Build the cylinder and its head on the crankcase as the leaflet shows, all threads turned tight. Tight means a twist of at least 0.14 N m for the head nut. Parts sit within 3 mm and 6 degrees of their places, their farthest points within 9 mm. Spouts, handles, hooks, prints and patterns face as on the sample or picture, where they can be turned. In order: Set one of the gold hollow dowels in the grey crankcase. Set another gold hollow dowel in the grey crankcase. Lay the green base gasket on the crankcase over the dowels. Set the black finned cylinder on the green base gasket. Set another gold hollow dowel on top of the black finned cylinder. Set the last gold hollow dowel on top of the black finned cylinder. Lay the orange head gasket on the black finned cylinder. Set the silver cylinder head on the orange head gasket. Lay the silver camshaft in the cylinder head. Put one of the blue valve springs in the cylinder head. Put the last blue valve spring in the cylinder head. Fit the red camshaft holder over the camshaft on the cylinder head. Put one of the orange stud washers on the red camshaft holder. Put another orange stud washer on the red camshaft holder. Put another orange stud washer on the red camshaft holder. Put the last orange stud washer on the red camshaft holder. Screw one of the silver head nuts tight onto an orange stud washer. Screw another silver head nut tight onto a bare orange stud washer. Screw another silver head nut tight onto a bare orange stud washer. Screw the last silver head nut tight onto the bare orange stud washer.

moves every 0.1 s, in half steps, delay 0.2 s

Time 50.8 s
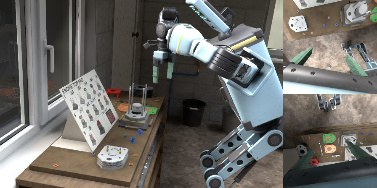C517 R540571677500600501494501400110e554550743 L529583577500600500556500583110e578549522

B513534470
B514535469
B514535469
B513535470
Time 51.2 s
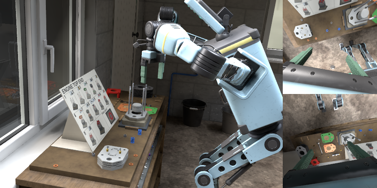C517 R536571672500600501485501401110e556550737 L516583573500600500563500578110e561549514

R500500500 B512533472
B511530474
B510526477
B508522480
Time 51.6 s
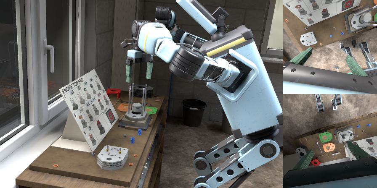C517 R531571667501600501476501403110e557550730 L502583571500600500570500572110e541549508

B507517485
B505512489
B503507494
B500503497
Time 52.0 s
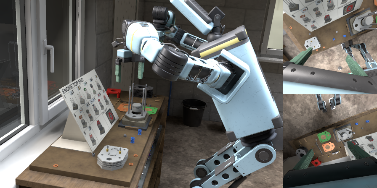C517 R527571664501600501470501405110e557550726 L493583570501600500574499567110e528549505

B500504497
B500509493
B501515488
B501520483
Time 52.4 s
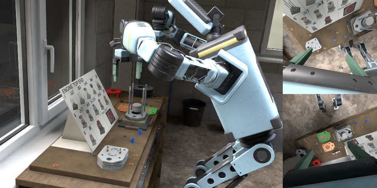C517 R527571664501600500469501405110e558550724 L491583570500600500575500566110e525549504

B502525479
B502529476
B502531474
B502533472
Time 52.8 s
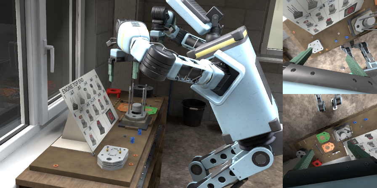C517 R527571661501600500464501407110e560550720 L486583569500600500578500563110e517549501

B502535471
B502536470
B503536470
B503535470
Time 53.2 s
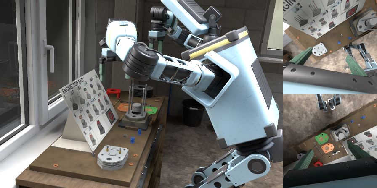C517 R525571655501600500456501410110e564550711 L477583567500600500583500556110e502549497

B502533472
B502531474
B502528477
B501523480
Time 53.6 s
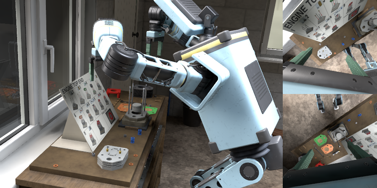C517 R523571650501600500448501414110e567550702 L467583566501600500588499548110e486549494

B501519484
B501514488
B501509493
hold
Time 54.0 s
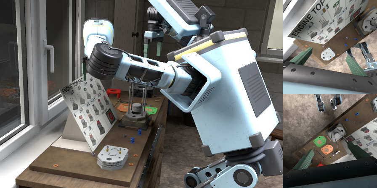C517 R521571646501600500443501418110e568550696 L460583566501600500591499543110e475549493

hold
hold
hold
hold
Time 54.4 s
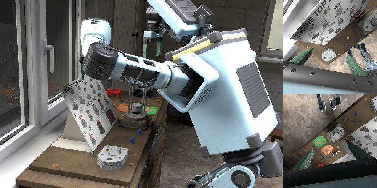C517 R521571645501600500442501418110e568550694 L459583566501600500591499541110e472549493

R495522509497514495460e516494510
R492546523492532490460e526492517
R488566536485548486460e537494524
R483580541481558485460e538512529
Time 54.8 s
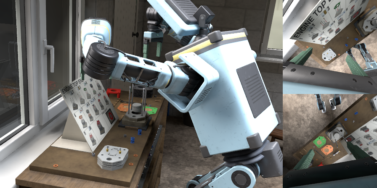C517 R521573646502600500439501421100e569549695 L459583566500600500591500541110e473549493

R480588544479564486460e530538529
R478590542476564489469e529556531
R473590538475564493500
R468588535474566495500
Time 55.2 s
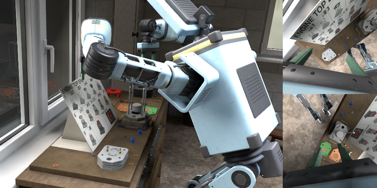C517 R517589654510598484412501452042e576552700 L459583566500600500591500541110e472549493

R459590528474566497500
R451590522473564501500
R442588515474562503500
R435584509475562508500
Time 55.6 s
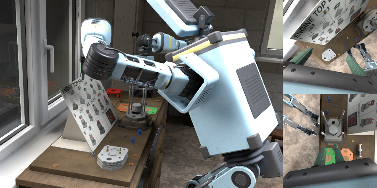C517 R510609661501592462400501500026e582566706 L459583566500600500591500541110e472549493

R430582506478562511500
R429582504480562513500
R429578504481560516500
R430574506483556518500
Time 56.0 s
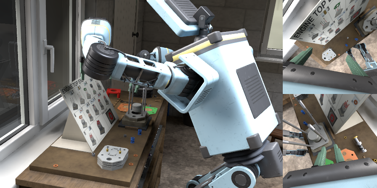C517 R497628664476583450411502546026e585580706 L459583566500600500591500541110e472549493

R443560505488546515500
R460542502492532512500
R479518501495516509500
R494506500499506504500
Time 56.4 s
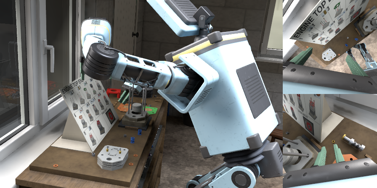C517 R483644665448574456437502578026e585592704 L459583566500600500591500541110e472549493

hold
hold
R486516490
R474532483
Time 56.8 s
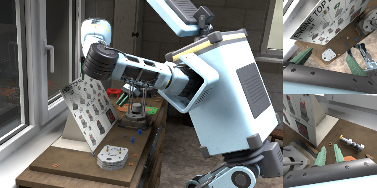C517 R480647665442571459443501582026e585594703 L459583566500600500591500541110e472549493

R473536478
R476528483502500501500
R481524487
R484520490
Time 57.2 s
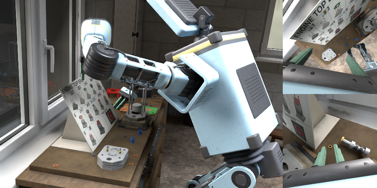C517 R476652662442571459443501582026e581597699 L459583566500600500591500541110e472549493

R491512494
R496504499
hold
R500500500500500500474
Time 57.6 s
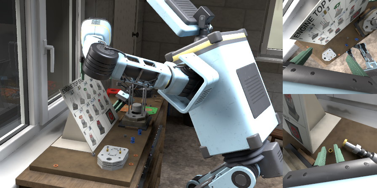C517 R472656660442571460443500582026e577599696 L459583566500600500591500541110e472549493

hold
hold
hold
hold
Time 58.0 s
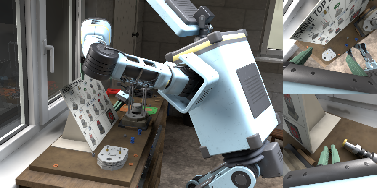C517 R472656660442571460443500582011e577599696 L459583566500600500591500541110e472549493

hold
R502476501
R506448500
R518424503500504500500
R528410503500506500500
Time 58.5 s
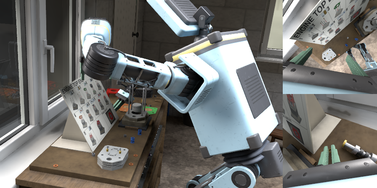C517 R472653660442571460443500582010e577598697 L459583566500600500591500541110e472549493

R534402503500506500500
R539400502498506499500
R539400502498506499500e536442526
R537398502500506500500
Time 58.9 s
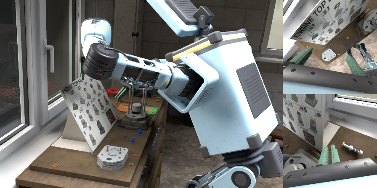C517 R479633661440571463447500585010e583588704 L459583566500600500591499541110e472549493

R540400496500506500500
R545410485501508498500
R551424464501512498500
R557442443500516500500
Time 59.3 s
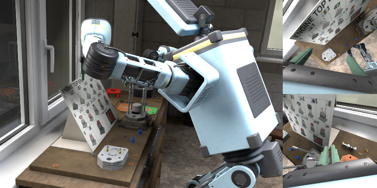C517 R488611660438571466452500588010e591576709 L459583566501600500591499541110e473549493

R558466424500516500500e502470501
R556486416498518499500
R553498411498518499500
R550500414501518498500
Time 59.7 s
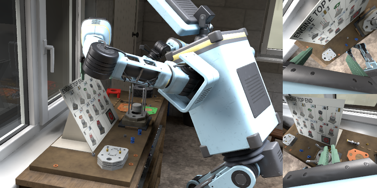C517 R500600647435571474462499593010e595568710 L459583566500600500591500541110e473549493

R540500430501514498500e449492480
R528500450498510499500e464490486
R515502475e482494491
Re493502496
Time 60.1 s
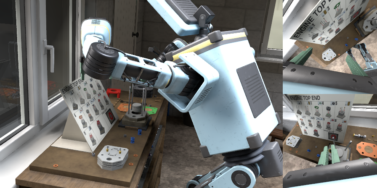C517 R510600631432571482474499596010e586567707 L459583566500600500591500541110e472549493

R500500500
hold
hold
hold
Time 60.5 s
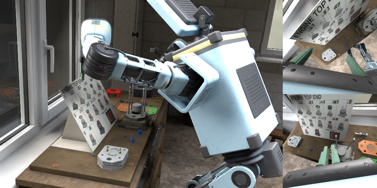C517 R511600629432571482475500597010e583567706 L459583566500600500591500541110e472549493

R500514500
R501528502
R502530501500502500500
R500524500
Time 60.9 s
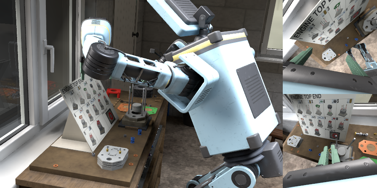C517 R511602629432572482475500597010e583567706 L459583566500600500591500541110e472549493

R500514500
hold
hold
R500526500
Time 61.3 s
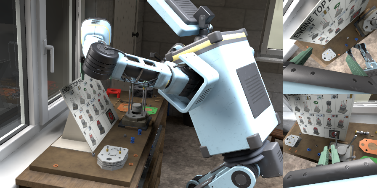C517 R511606629432571483476500597010e583571706 L459583566500600500591500541110e472549493

R500552500e502528499
R500568500
R500574500
R500580500
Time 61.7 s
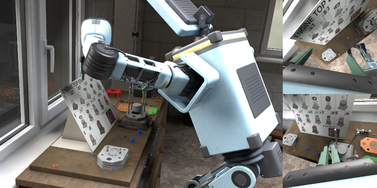C517 R511613629432571483476500597010e584574706 L459583566500600500591500541110e472549493

R500582500e510550494
R500580500
R502584501501500496500
R502576501
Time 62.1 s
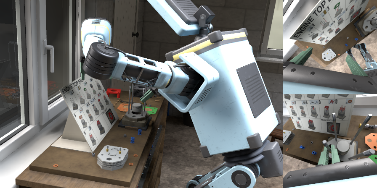C517 R511627629431570483475500597010e586585705 L459583566500600500591500541110e472549493

R500558500
R500536500501500496500
R502528501e497506497
R502532501
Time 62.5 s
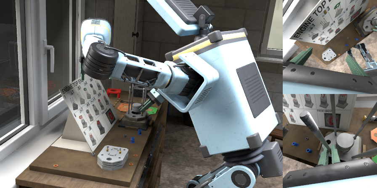C517 R511640629432571483475500597010e588594704 L459583566500600500591500541110e472549493

R500534500
R500534500
R500532500
R500526500
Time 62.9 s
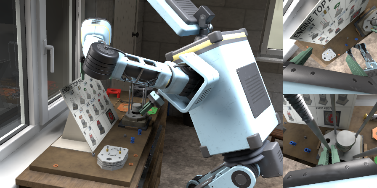C517 R511643629432571483476499597010e588595703 L459583566500600500591500541110e472549493

hold
hold
R500514500501500496500
R500504500500500500510
R500502500
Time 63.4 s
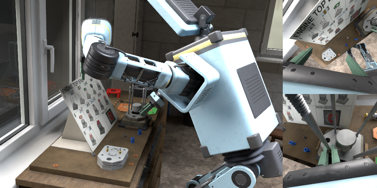C517 R511644629431571483475499597010e588596703 L459583566500600500591500541110e472549493

R498498499
hold
R500496500
R506484502
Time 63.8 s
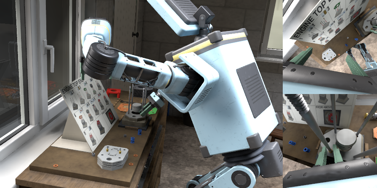C517 R511644629431571483475499597020e589597703 L459583566500600500591500541110e472549493

R515470504
R535468509e521476514
R552476514e538480519
R550482514e541486517
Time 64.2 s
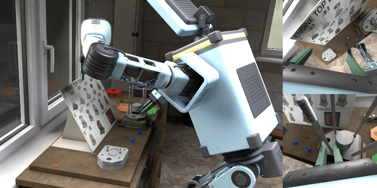C517 R514640629431571483475499597020e589595704 L459583566500600500591500541110e472549493

R537488508
R517494505
hold
R500500500
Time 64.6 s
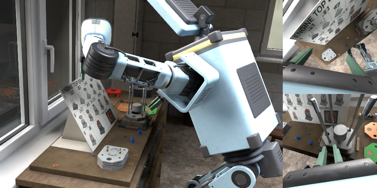C517 R523636632431570483475499597020e597592708 L459583566500600500591500541110e472549493

hold
R501502502500500500505
R510510523500502500500
R520518549500504500500
R513522576500504500500e576478518
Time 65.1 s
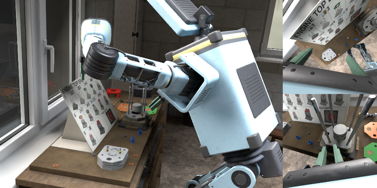C517 R524636632431571483475499597025e598592708 L459583566500600500591500541110e472549493

R497522596500506500500e572464517
R470514604500508500500
R450506600500508500500
R439500595500508500500
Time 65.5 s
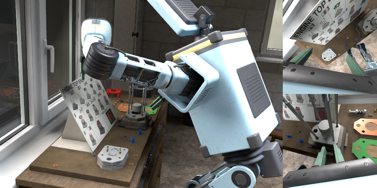C517 R525641647431571486479499598025e613587712 L459583566500600500591500541110e472549493

R436498592500506500500e482472504
R436500591500506500500e474470503
R434500590500508500500
R429504587
